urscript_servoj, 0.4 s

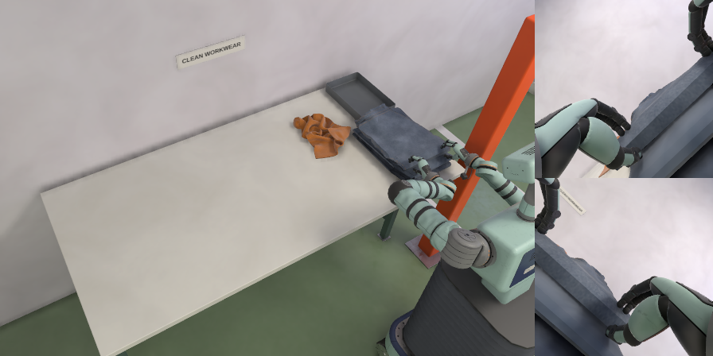R joints 13 27 -5 117 9 -42 43, 568 -258 79, 72 8 -69, 70 0 72, 28, tips 13 19 105, 18 60 105, 4 61 105. L joints 90 17 -99 92 32 -110 155, 568 -79 79, 72 -8 -69, -69 -1 -72, 29, tips 13 -19 104, 17 -60 105, 4 -60 105. Torso joints 211. Base. Camera -317 1187 1554, 57 -34 -75, -49 -87 3
servoj([0.2356, 0.4782, -0.0958, 2.0431, 0.1648, -0.7405, 0.7477]) # right
rq_move(165) # right
set_thumb([0.013, 0.019, 0.105]) # right
set_index([0.018, 0.060, 0.105]) # right
set_middle([0.004, 0.061, 0.105]) # right
servoj([1.5744, 0.2928, -1.7229, 1.6059, 0.5558, -1.9242, 2.6976]) # left
rq_move(165) # left
set_thumb([0.013, -0.019, 0.104]) # left
set_index([0.017, -0.060, 0.105]) # left
set_middle([0.004, -0.060, 0.105]) # left
set_torso([0.211])
set_base([0.000, 0.000, 0.0000])

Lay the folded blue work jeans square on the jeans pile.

servoj([0.2401, 0.4724, -0.1004, 2.0167, 0.1501, -0.7167, 0.7427]) # right
rq_move(198) # right
set_thumb([0.013, 0.028, 0.103]) # right
set_index([0.018, 0.055, 0.104]) # right
set_middle([0.004, 0.057, 0.104]) # right
servoj([1.5271, 0.2924, -1.6880, 1.5846, 0.4980, -1.8982, 2.6495]) # left
rq_move(246) # left
set_thumb([0.014, -0.037, 0.100]) # left
set_index([0.017, -0.049, 0.102]) # left
set_middle([0.004, -0.054, 0.104]) # left
set_torso([0.212])
